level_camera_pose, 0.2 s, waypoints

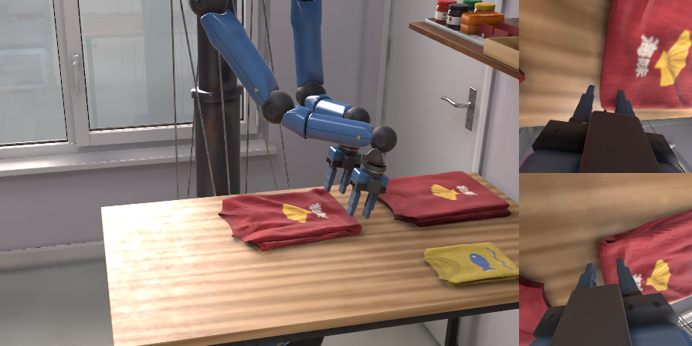R 289 893 1827, -25 97 -7, -93 -26 -27, 40. L 240 892 1994, -25 97 -7, -93 -26 -27, 40. Base. Camera 944, 0 39 92, 100 -1 0
R572723707475597493407474473040 L560723748475597493407474473040 B500500500

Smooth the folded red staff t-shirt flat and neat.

hold
